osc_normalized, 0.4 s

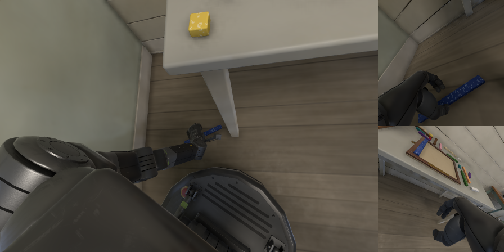R 477 -399 800, 0 0 -100, 99 17 0, 34, tips 15 23 124, 24 71 125, 7 71 125, -10 40 66, -21 40 59. L 325 315 39, 1 0 -100, -59 -80 0, 36, tips 15 -21 125, 24 -72 126, 7 -72 125, -10 -41 66, -22 -39 59. Base. Head 35 52. Camera 292 42 983, 4 35 -93, 49 -82 -29

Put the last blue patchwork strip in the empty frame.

[0.000, 0.000, 0.000, 0.000, 0.000, 0.000, 0.30, 0.000, 0.000, 0.000, 0.000, 0.000, 0.000, 0.000, 0.000, 0.000, 0.000, 0.000, 0.000, 0.000, 0.000, 0.000, -0.011, -0.018, 0.004, 0.000, 0.000, 0.000, 0.24, 0.000, 0.000, 0.000, 0.000, 0.000, 0.000, 0.000, 0.000, 0.000, 0.000, 0.000, 0.000, 0.000, 0.000, 0.000, 0.000, 0.000, 0.000, 0.000, 0.000]
